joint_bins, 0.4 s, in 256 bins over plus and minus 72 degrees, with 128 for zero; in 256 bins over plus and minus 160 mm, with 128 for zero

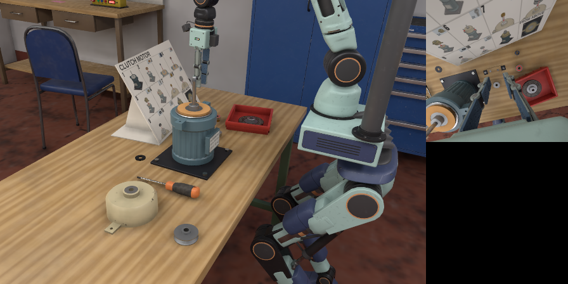R joints -17 21 -22 105 10 53 -8, 501 -4 194, 4 1 -100, -1 -100 -1, 36. Torso joints 265. Base. Camera -41 1136 606, 35 -82 -46, -91 -41 4

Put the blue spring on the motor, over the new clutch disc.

144 148 127 117 138 125 107 67 128 128 128 128
